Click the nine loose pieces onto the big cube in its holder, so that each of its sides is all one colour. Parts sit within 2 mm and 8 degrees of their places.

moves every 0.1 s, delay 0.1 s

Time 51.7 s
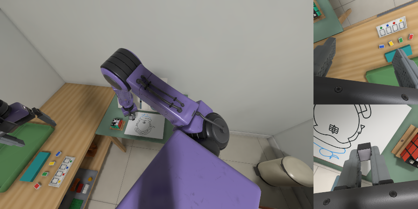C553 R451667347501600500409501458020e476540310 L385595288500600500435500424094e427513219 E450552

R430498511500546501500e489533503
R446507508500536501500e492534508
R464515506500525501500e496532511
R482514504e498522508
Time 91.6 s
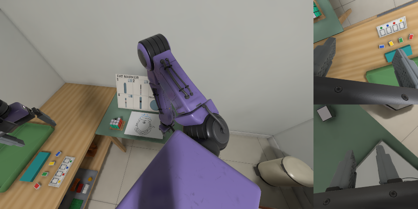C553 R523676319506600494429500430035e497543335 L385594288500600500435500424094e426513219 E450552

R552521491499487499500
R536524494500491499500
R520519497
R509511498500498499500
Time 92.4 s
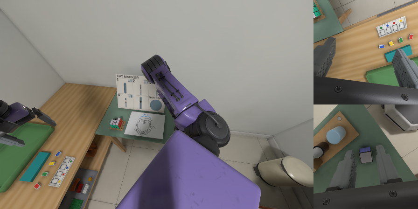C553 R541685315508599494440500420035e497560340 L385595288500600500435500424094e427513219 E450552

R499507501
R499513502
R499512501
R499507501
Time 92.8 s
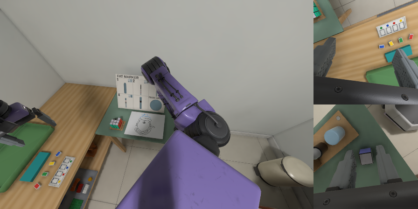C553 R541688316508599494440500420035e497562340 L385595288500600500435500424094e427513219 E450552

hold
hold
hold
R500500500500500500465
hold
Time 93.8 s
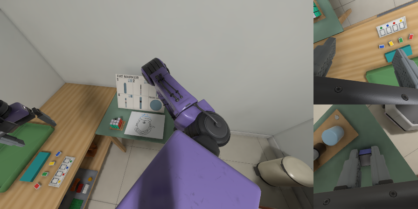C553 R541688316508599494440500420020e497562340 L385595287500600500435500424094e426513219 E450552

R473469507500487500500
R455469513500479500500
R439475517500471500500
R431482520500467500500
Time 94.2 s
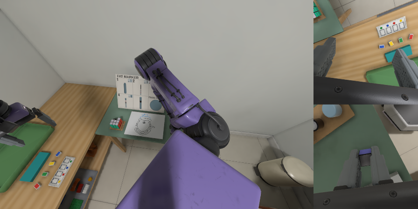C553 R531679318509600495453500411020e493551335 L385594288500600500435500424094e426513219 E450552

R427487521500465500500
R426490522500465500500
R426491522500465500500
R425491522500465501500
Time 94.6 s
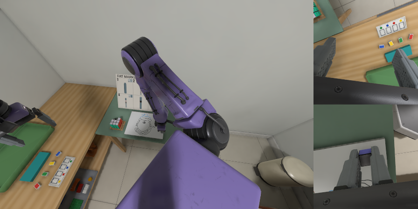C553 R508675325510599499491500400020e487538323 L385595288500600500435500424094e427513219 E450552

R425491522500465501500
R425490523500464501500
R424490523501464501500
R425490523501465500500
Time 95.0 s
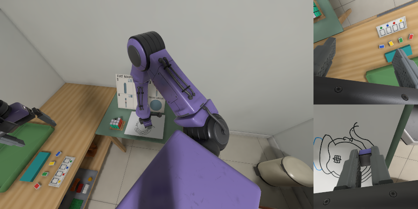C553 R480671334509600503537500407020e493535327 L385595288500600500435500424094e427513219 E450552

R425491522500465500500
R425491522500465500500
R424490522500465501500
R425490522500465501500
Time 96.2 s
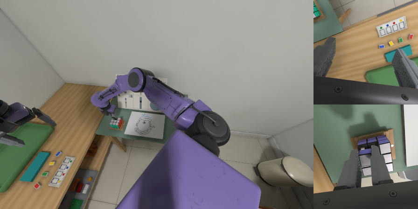C553 R416669352502600509599500484020e483568330 L385595288500600500435500424094e427513219 E450552

hold
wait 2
R500500499
hold
hold
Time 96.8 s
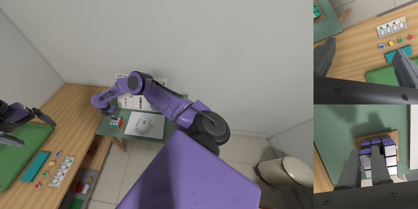C553 R416670352501600509599500485020e483569329 L385595288500600500435500424094e427513219 E450552

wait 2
R499505499
R499511499
R499514498
R499514498
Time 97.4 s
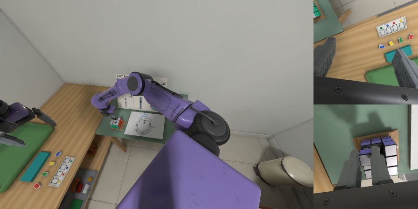C553 R415672352501600509599500485020e482571329 L385595288500600500435500424094e426513219 E450552

R500511499
R501509499
R500506500
R499506500
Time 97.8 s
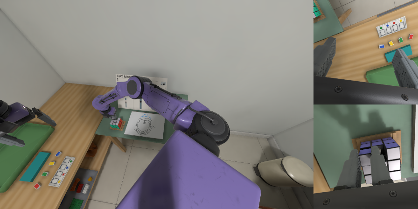C553 R415675352501600509599500485020e482573328 L385595288500600500435500424094e427513219 E450552

R499507500
R499508500
R500511500
R500513500
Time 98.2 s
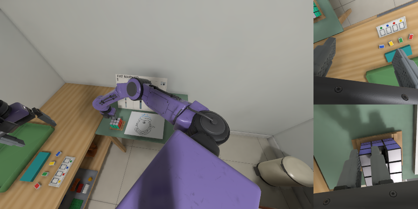C553 R415677353501600510599500485020e481576328 L385594288500600500435500424094e426513220 E450552

R500513500
R500512500
R500507500e502503502
R500502500e502498503
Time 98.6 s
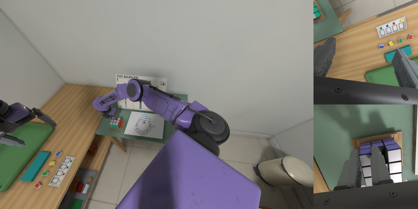C552 R414677353501600510599500485020e480576328 L385594288500600500435500424094e426514220 E450552

R500501500e501499503
R500501500500500500500e500499501
Re501501501
hold
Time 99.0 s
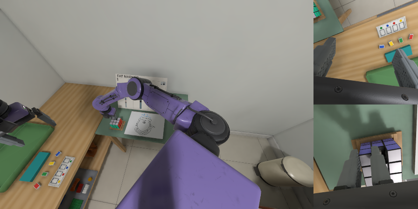C553 R415676352502600510599500485020e482575328 L385594287500600500435500424094e427513219 E450552

hold
hold
R500501500500500500516
hold
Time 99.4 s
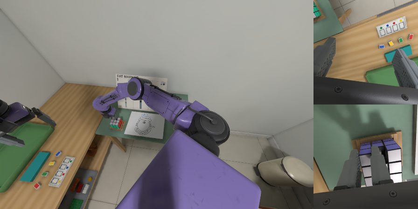C553 R415677352501600510599500485020e482575328 L385594288500600500435500424094e426513219 E450552

hold
hold
R501492500
R502478500500501500500
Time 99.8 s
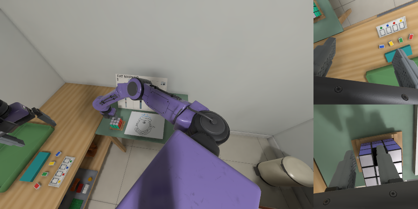C553 R415677352502600510599500485036e482575328 L385594287500600500435500424094e427513219 E450552

R516470502499506500500
R539471505498515500500
R563482508498523501500
R578493509497528501500
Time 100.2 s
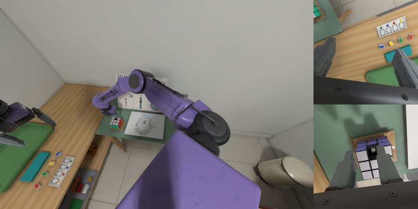C553 R422668353502600509597500476036e489561334 L385595288500600500435500424094e427513219 E450552

R584502510497530501500
R585507509496531501500e547472521
R584509509496532501500e547477518
R584510509497532501500e547482516
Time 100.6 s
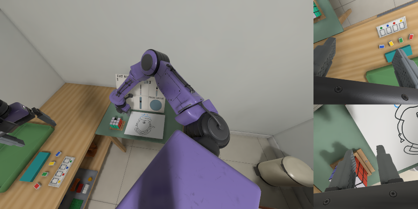C553 R445668356502600506586501449036e500552339 L385594287500600500435500424094e426513219 E450552

R584509510497532501500e546482512
R584509510497531502500
R584509510498531502500
R583509510498531502500
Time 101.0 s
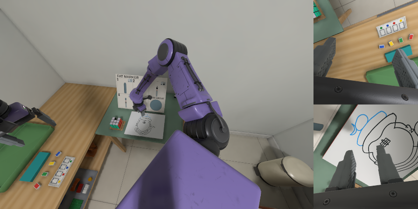C553 R476671360501600501559501419036e519544345 L385594288500600500435500424094e426513219 E450552

R583509510498531502500
R582509510498531503500
R582509512499531503500
R581508516500531503500
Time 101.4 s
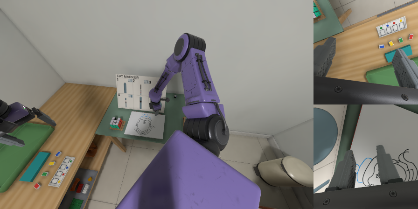C553 R504674363497600499527500404036e536542346 L385594288500600500435500424094e427513219 E450552

R577507526500531502500
R571507537500530502500
R561506551500529502500
R548505563500526502500e548534495
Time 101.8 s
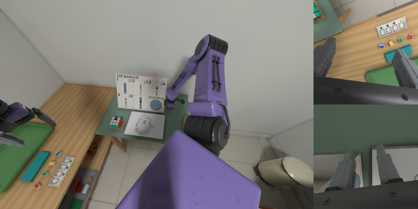C553 R529677373494600501492500400036e556547344 L385594288500600500435500424094e426513219 E450552

R535503571500522502500e534540498
R525501572501519501500e522544501
R520500570501516501500e507544505
R518501563501514500500e493540509
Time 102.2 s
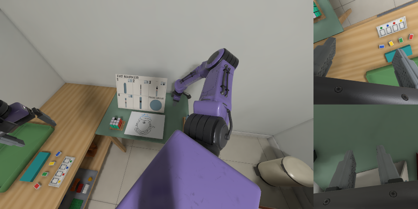C553 R540678395492600502467499406036e565561343 L385594287500600500435500424094e426513219 E450552

R516503557501513500500e476532513
R512508550501511501500e464531514 Le500500500
R506516540502508501500
R502522528502505501500
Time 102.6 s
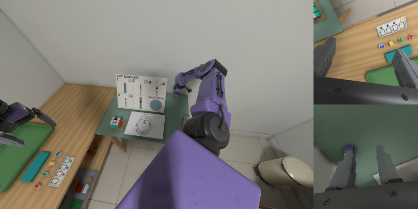C553 R547679413492600504453499412036e556572348 L385594288500600500435500424094e426513219 E450552

R499518515
hold
hold
R498501500
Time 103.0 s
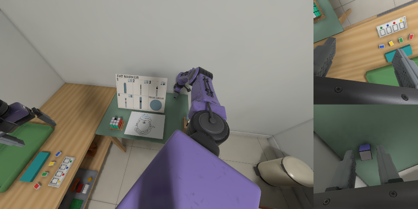C553 R547684418492600505450500413036e552579348 L385594287500600500435500424094e427513219 E450552

R498501500500500500500
hold
hold
R500505501
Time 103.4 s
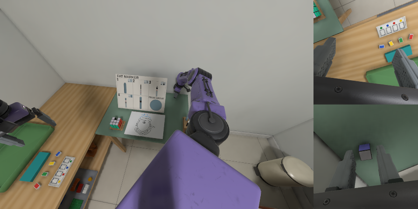C553 R547685419492600505450500413036e551579349 L385594287500600500435500424094e426513219 E450552

R500509501
R499509501
R499506500
hold
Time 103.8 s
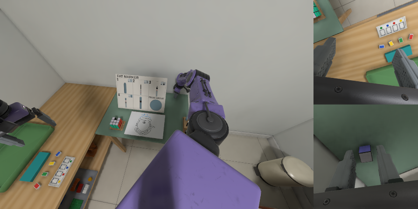C553 R547687419491600505450500413036e549583349 L385594288500600500435500424094e426513219 E450552

hold
hold
R500500500500500500464
hold
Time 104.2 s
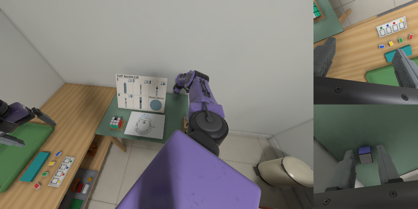C553 R546688419491600505450500413036e549583349 L385594288500600500435500424094e426513219 E450552

hold
hold
R500498499
R499487497
R497476492500498500500
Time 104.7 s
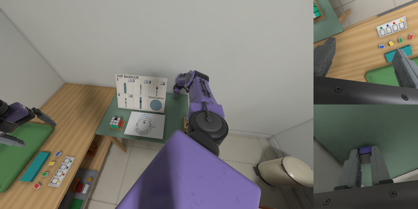C553 R546687419492600505450500413020e550581349 L385594287500600500435500424094e426513219 E450552

R493472481500495500500
R488474469500491500500e537460490 Le500500500
R483479460499489500500e538465486
R477484453499486501500e528466488
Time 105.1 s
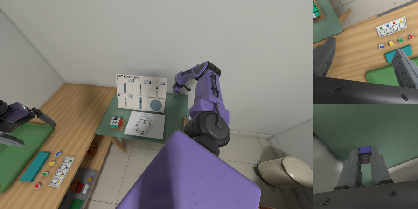C553 R544678411492600505457501410020e561568346 L385594288500600500435500424094e426513219 E450552

R474489447499484501500e510461492
R473491441500482500500e499457494
R473490435500481500500
R470490432500479500500
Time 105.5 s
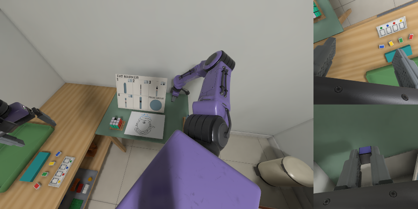C553 R534675392490599503476501403020e563554344 L385594287500600500435500424094e426513219 E450552

R464489433499477500500
R455490438499474500500
R445490446499472500500
R436492456499470500500
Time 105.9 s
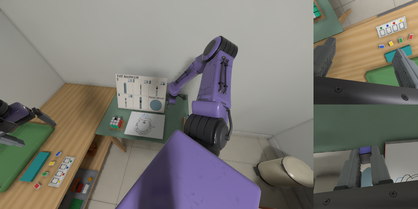C553 R520671372490599500503501400020e553543343 L385594288500600500435500424094e426513219 E450552

R430492466499470500500
R426493476500469500500
R424493482500469500500e461507506
R422493486500469500500
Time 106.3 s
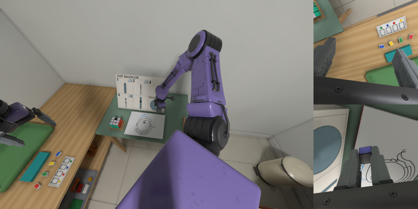C553 R500669363491600497534500406020e542541345 L385594288500600500435500424094e427513219 E450552

R422493487500470500500
R421492488500470501500
R421493487500470501500
R421493487499469501500
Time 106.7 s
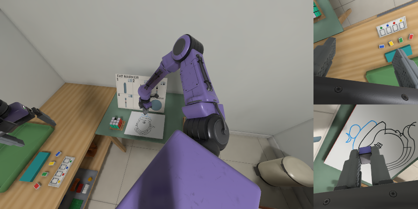C553 R471666359493600494567500426020e525546346 L385594287500600500435500424094e427513219 E450552

R422493488499470501500
R423492488500470501500
R423493488500470501500
R424495488500470501500
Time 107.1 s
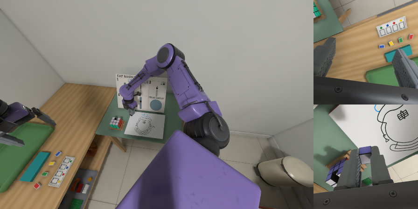C553 R445664355496600491589500454020e509553344 L385594287500600500435500424094e427513219 E450552

R428499489500472501500
R438505491500476501500
R455513493500482501500
R473517496500489501500
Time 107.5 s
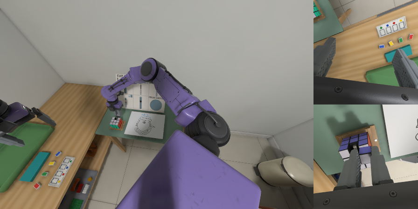C553 R424665352499599489598499481020e493565338 L385594288500600500435500424094e427513219 E450552

R488513498
hold
hold
R500500501501500500500
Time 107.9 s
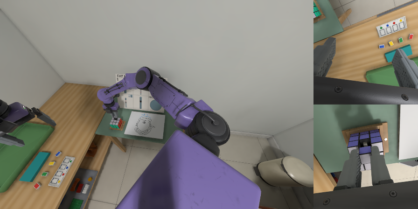C553 R421668351498599489599500486020e490569336 L385594287500600500435500424094e427513219 E450552

hold
hold
R500502501
R500503500
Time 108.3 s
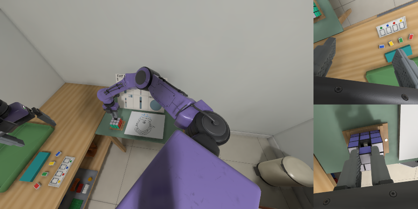C553 R421668351498599490599500486020e490569336 L385594288500600500435500424094e427513219 E450552

R500505500
R500504500
R499504500
R499504500
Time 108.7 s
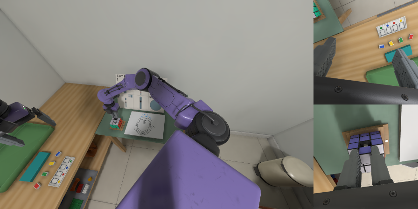C553 R421670351498599490599500486020e490570335 L385594288500600500435500424094e427513219 E450552

R499504500
R500504500
R500505500
hold
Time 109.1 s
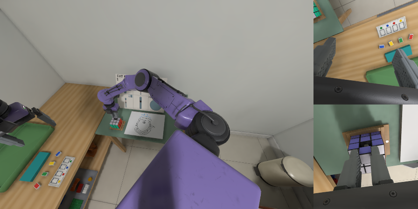C553 R420670352498600490599501486020e489571336 L385594288500600500435500424094e426513220 E450552

hold
R501499499
R501495499
hold
hold
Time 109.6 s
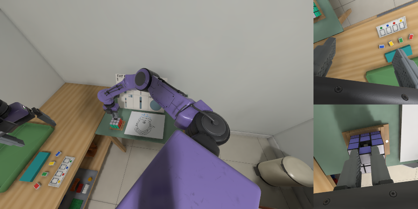C553 R421670351498599490599500486020e490570335 L385594287500600500435500424094e427513219 E450552

R501500499
R501502499
R499504500
R498504501
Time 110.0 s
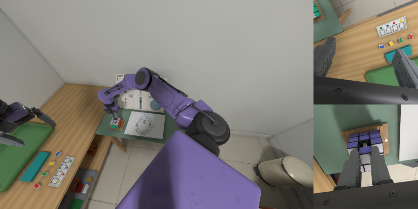C553 R421670351498599490599500486020e489570336 L385594288500600500435500424094e426513219 E450552

R499504500
R500504499
hold
hold
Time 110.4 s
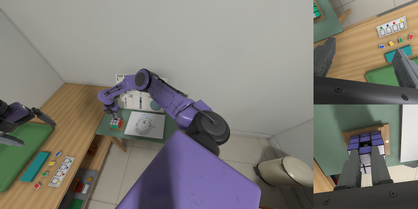C553 R421671351498599490599500486020e489571335 L385594288500600500435500424094e426513219 E450552

hold
hold
hold
R501500500
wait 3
R500503500
R500506500
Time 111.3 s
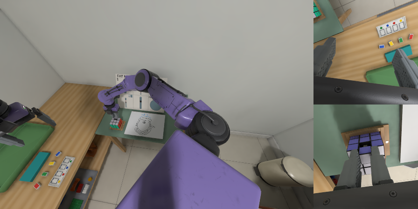C553 R421671351498599490599500486020e489571335 L385594288500600500435500424094e427513219 E450552

R500508500
R500508500
hold
R500503499500500500510
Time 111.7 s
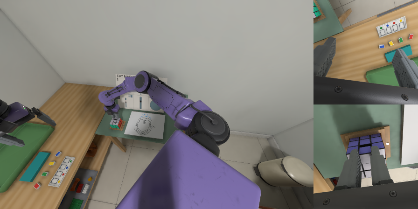C553 R421674351498599490599500486020e489573335 L385594287500600500435500424094e427513219 E450552

hold
hold
hold
R500499500501500500500
R500495499505500499500
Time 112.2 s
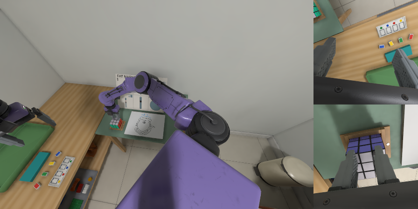C553 R421674351498600490599500486030e488573334 L385594288500600500435500424094e427513219 E450552

R500491499510500498500
R500491498509500499500
R500494499506500499500e499491499
hold
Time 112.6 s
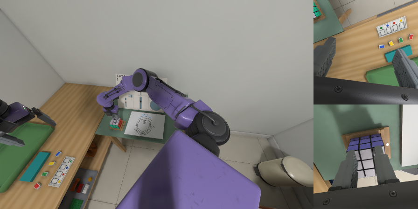C553 R421672351500600499599500486030e487568334 L385594288500600500435500424094e427513219 E450552

R500500500
hold
hold
R500500500500500500470
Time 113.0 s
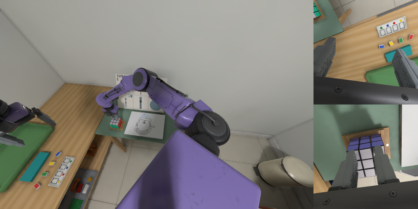C553 R421672350500600500599500486030e487569334 L385594287500600500435500424094e427513219 E450552

hold
hold
hold
R500502500
R500507499
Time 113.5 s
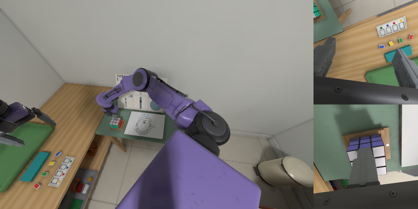C553 R421672351500600500599500486000e487569334 L385594287500600500435500424094e427513219 E450552

R500511499
R500513500
R500512501
R501512500
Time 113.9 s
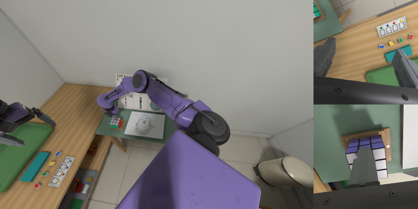C553 R420674351500600500599500486000e487571333 L385594288500600500435500424094e426513219 E450552

R501514500
hold
R501510500
R501504500
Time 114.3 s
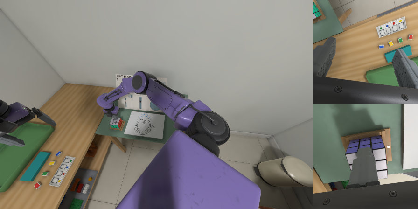C552 R420675351499600500599501486000e486572334 L385594288500600500435500424094e426513220 E450552

R501501500
hold
hold
hold
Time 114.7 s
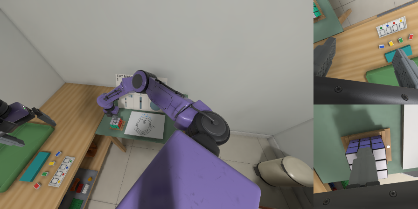C553 R421675350500600500599500486000e487571333 L385594287500600500435500424094e427513219 E450552

hold
hold
R500486501500500500510
R500470501500500500540
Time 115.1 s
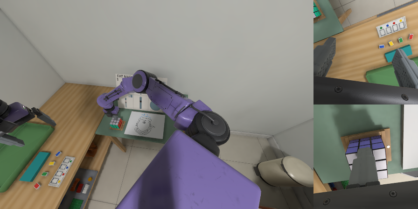C553 R421674350500600500599500486010e487570333 L385594288500600500435500424094e427513219 E450552

R500448504500500500540
R502436504500500500540
R502438505500500500540
R502449504500500500516
